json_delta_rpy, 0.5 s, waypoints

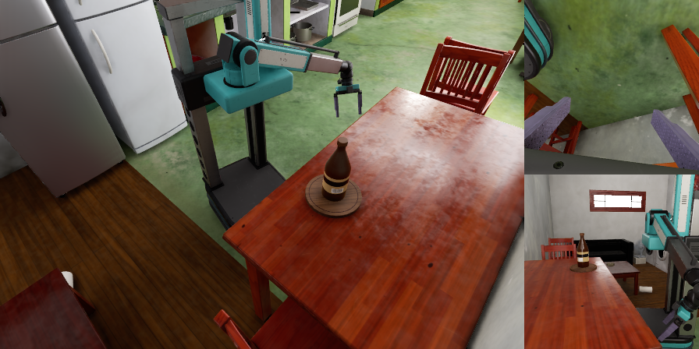R 132 648 650, 49 -21 -85, 39 92 0, 128. Camera 1172 -548 1711, -61 34 -72, 53 85 -5

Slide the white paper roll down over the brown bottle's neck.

{"arm": {"position": {"x": -13.1, "y": -78.7, "z": 21.5}, "rotation": {"roll": -3.1, "pitch": -7.1, "yaw": -28.7}}}
